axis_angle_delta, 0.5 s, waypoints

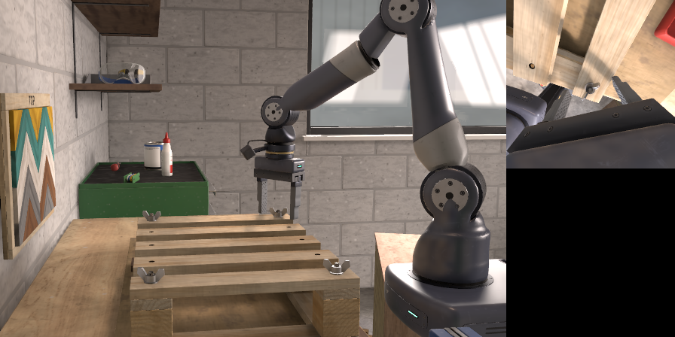R 365 -216 146, 1 0 -100, 63 -77 1, 80. Base. Camera 634 1034 403, -16 -98 -13, -99 17 1

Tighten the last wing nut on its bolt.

position: -1.1 -0.3 9.1
base: 0.0 0.0 0.0
